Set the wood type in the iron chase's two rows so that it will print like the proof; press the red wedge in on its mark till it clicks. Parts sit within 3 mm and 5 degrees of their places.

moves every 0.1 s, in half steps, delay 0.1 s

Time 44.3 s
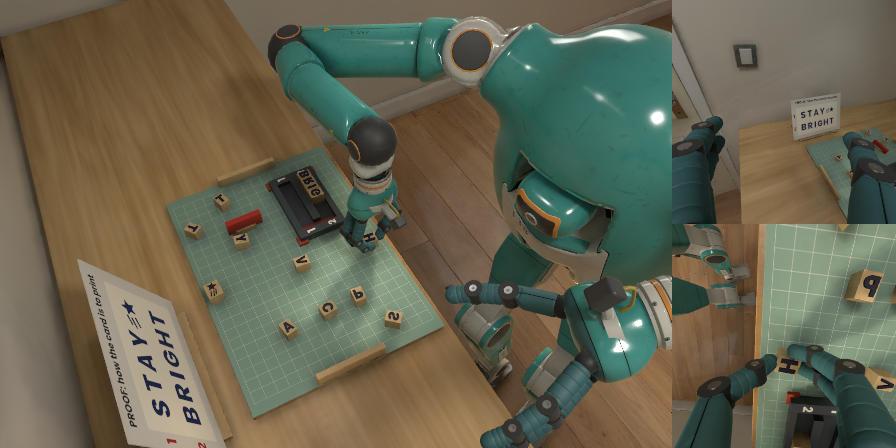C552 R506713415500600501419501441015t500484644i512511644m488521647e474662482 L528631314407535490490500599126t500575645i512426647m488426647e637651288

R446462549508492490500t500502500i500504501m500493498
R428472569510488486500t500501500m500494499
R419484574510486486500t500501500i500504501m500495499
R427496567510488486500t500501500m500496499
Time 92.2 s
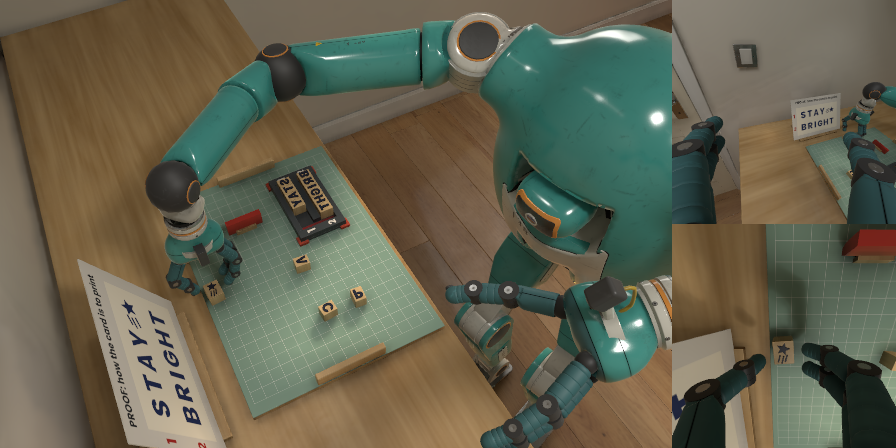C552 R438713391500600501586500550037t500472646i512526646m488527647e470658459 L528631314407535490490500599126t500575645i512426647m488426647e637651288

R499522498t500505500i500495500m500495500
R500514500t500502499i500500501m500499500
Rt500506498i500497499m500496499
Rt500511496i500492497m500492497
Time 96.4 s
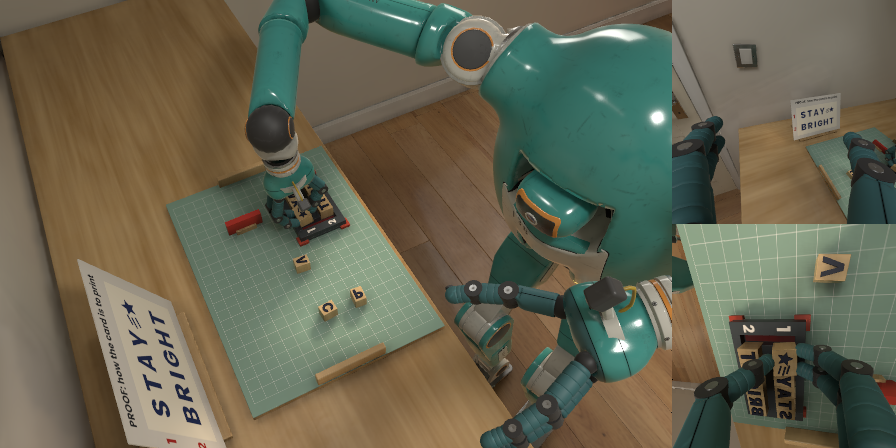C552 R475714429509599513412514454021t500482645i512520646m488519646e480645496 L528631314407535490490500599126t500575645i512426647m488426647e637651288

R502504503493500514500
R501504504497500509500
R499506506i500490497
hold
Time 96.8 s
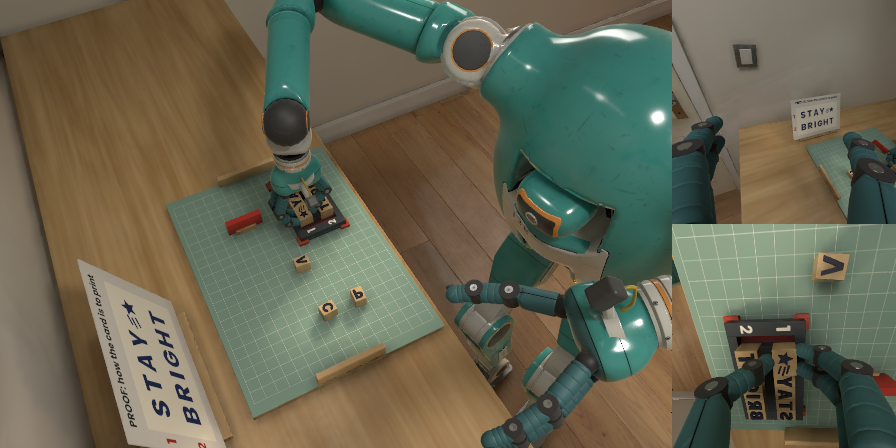C552 R476715430501600509411504454021t500482645i512520646m488519646e482642499 L528631314407535490490500599126t500575645i512426647m488426647e637651288

R499504503
R498504501
hold
hold
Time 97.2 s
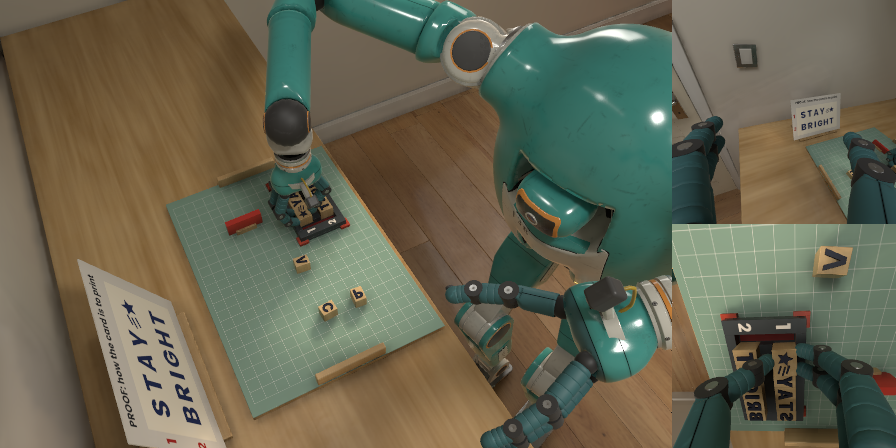C552 R476716431501600508411504454021t500482645i512520646m488519646e482642499 L528631314407535490490500599126t500575645i512426647m488426647e637651288

Rt500510496i500492498m500492497
R497502499t500504499i500497499m500497499
R497500499t500499500i500501500m500501500
R497496499t500498500i500503500m500502500
R499488498t500498499i500504500m500504500
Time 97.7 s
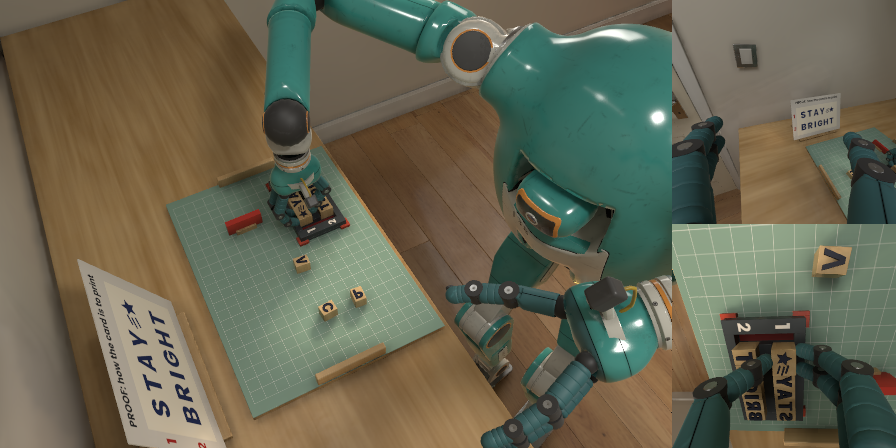C552 R475715430501600509411505454025t500479645i512521646m488521646e482642499 L528631314407535490490500599126t500575645i512426647m488426647e637651288

R499480498t500497500i500504500m500504500
R500472500t500498500i500502500
R500470500500498500500t500497500
R493474500500488500500t500497500i500501500
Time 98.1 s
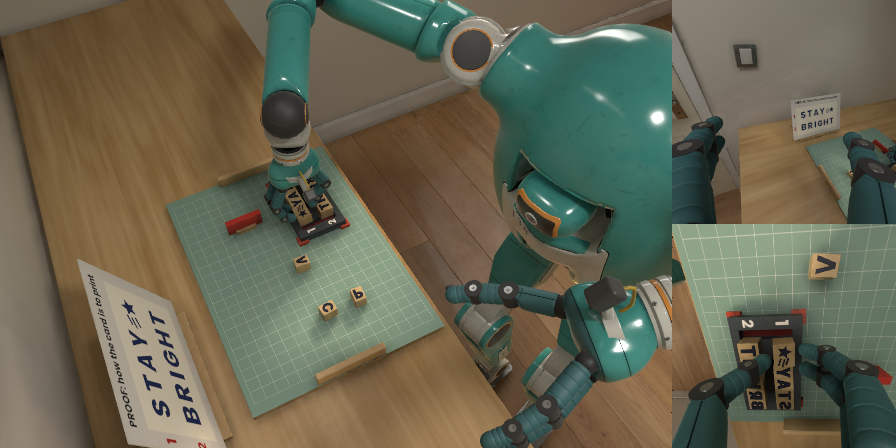C552 R475710430500600508412504453031t500476645i512524646m488524646e482640499 L528631314407535490490500599126t500575645i512426647m488426647e637651288

R483478499499472498500i500501501
R468484499501448497500t500498501m500501501
R455490496501426497500
R446494494498412497500m500501500
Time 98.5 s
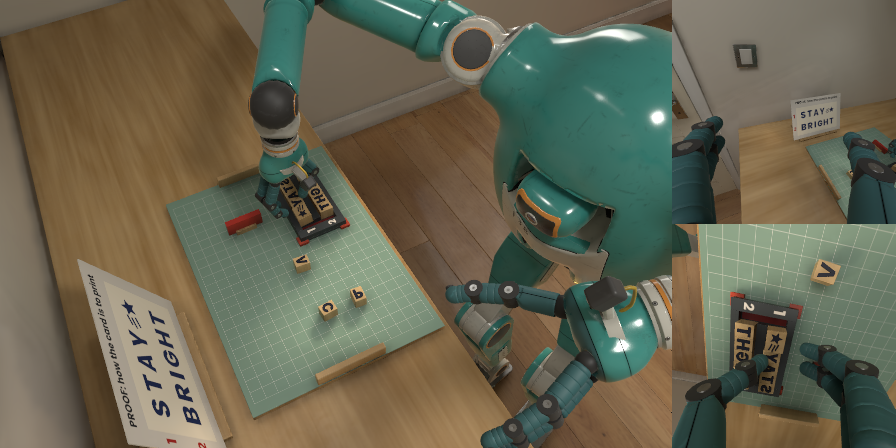C552 R469706430500600508435506424035t500473645i512525647m488525647e482640499 L528631314407535490490500599126t500575645i512426647m488426647e637651288

R442498495497404495500
R440500496497400495500e496506493
R443500497496402498500e496502493
R447502496494412499500
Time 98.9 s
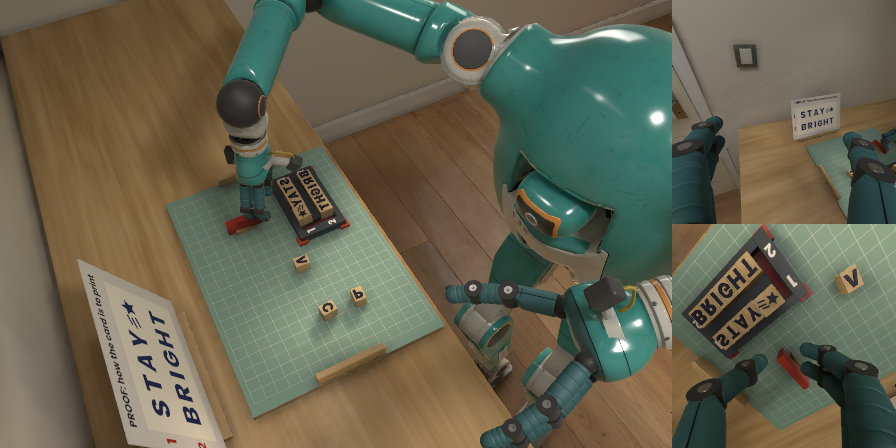C552 R456706429499600505502505400035t500473646i512525647m488526646e481641497 L528631314407535490490500599126t500575645i512426647m488426647e637651288

R453510497494422499500
R468518499496444498500
R482516498497468499500
R492510498500486500500
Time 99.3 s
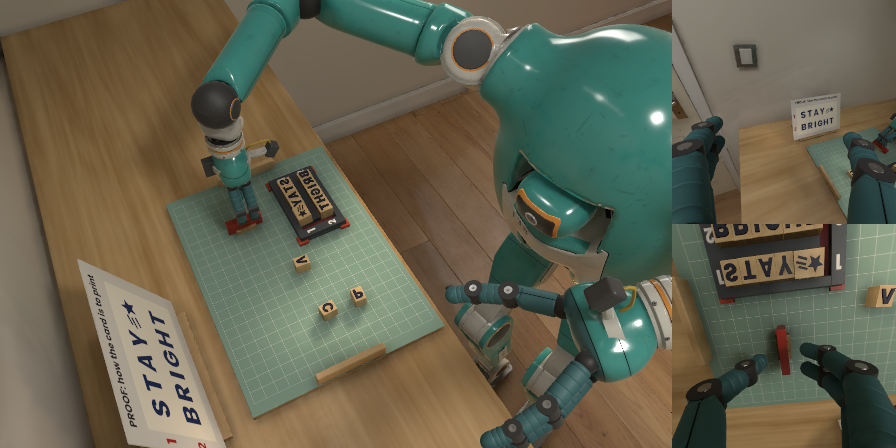C552 R448709428500600501543501410035t500473646i512525647m488526646e480644496 L528631314407535490490500599126t500575645i512426647m488426647e637651288

hold
hold
hold
hold
R500514500498500501500t500509500i500491500m500492500
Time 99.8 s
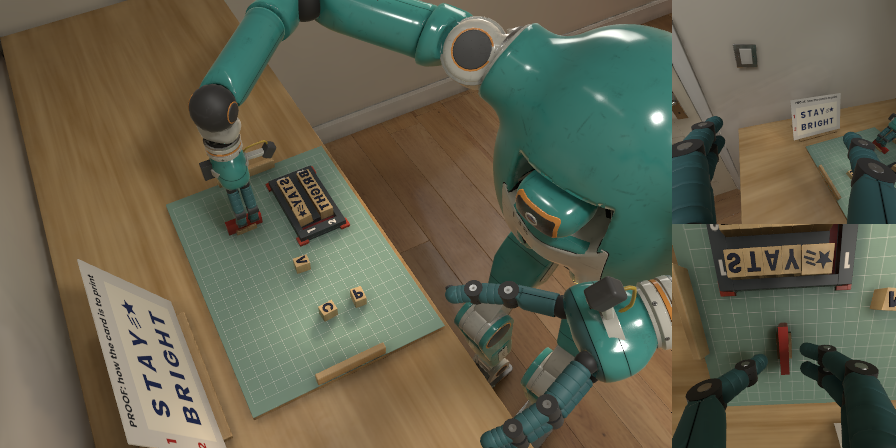C552 R448709428500600502545501411035t500473646i512525647m488526646e479644495 L528631314407535490490500599126t500575645i512426647m488426647e637651288

R498526501t500513500i500488500m500489500
R498528501t500513500i500487500m500489501
R500524500t500506499i500494499m500494500
R500516500t500504500i500495500m500495500
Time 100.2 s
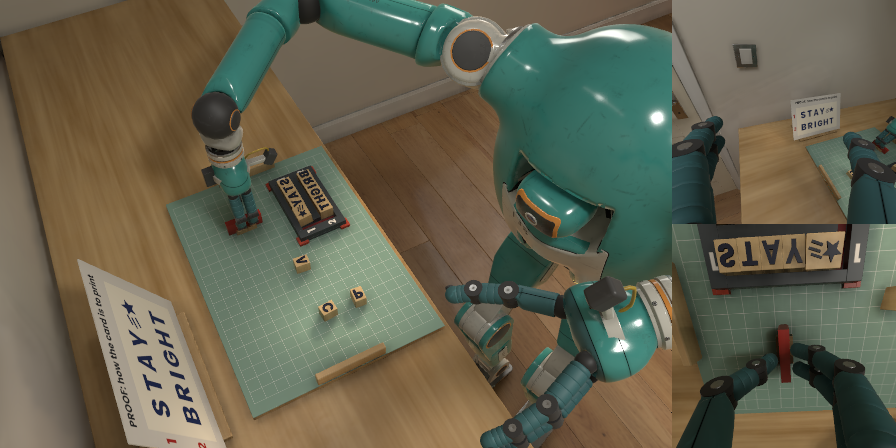C552 R448715428500600501545501411011t500486646i512513647m488515647e479646495 L528631314407535490490500599126t500575645i512426647m488426647e637651288

Rt500504499i500496499m500497499
R500502500t500512495i500491496m500492496
Rt500518491i500485493m500487494
Rt500516492i500487494m500489495
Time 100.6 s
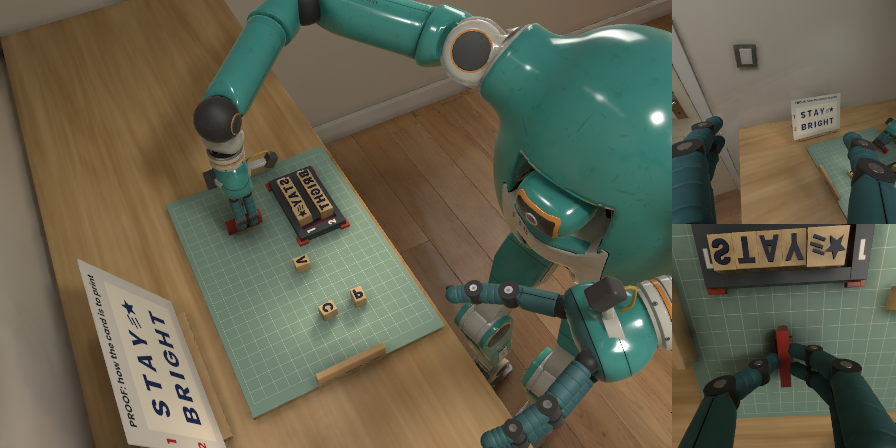C552 R448716428500600501545501411007t500488645i512512646m488512646e479647495 L528631314407535490490500599126t500575645i512426647m488426647e637651288

Ri500487495m500489496
Rt500516492i500486494m500488495
R500498500t500517492
R500488500
